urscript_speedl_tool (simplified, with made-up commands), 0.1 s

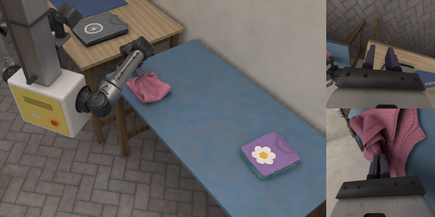R -117 1299 1549, 48 47 -74, -26 88 39, 5. L -591 1138 1622, 0 100 0, -68 0 73, 28. Camera 1347, 1 71 70, 100 -1 0

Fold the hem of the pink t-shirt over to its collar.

right: speedl(in_tool([0.001, 0.017, -0.011, -0.10, 0.01, -0.01]), a=5)
right: rq_move(244)
left: speedl(in_tool([0.000, 0.000, 0.000, 0.00, 0.00, 0.00]), a=5)
left: rq_move(179)
